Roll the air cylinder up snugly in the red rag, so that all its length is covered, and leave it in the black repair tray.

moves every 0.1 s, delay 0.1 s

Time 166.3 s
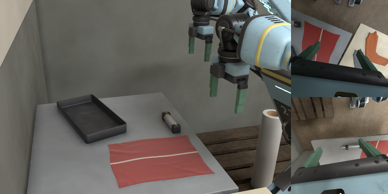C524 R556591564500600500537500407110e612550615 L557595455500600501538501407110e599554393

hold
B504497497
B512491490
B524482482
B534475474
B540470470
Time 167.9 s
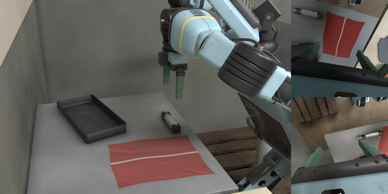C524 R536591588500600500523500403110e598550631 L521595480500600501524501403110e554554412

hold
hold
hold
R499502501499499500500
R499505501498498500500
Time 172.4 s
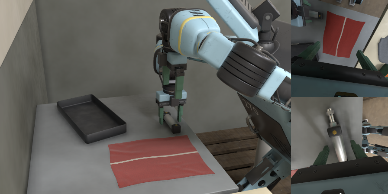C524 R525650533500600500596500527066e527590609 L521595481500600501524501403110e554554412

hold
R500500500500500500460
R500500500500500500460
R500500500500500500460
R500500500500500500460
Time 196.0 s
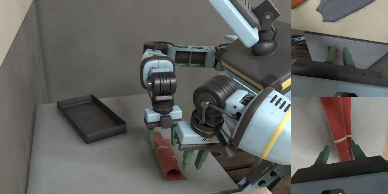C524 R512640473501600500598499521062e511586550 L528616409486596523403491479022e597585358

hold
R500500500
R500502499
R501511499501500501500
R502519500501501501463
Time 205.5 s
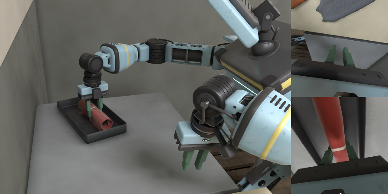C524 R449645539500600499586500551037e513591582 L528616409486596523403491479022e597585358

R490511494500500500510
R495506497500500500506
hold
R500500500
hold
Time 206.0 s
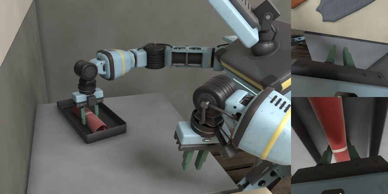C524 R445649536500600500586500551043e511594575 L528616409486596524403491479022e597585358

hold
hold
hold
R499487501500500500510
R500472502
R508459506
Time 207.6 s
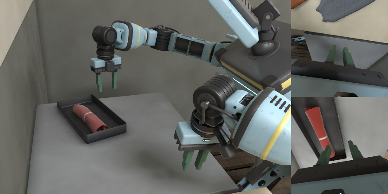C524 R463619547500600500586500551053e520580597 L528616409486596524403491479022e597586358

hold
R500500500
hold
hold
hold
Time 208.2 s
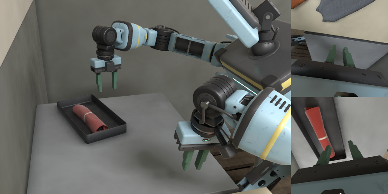C524 R463620547500600500586500551053e520580597 L528616409486596524403491479022e597585358

done
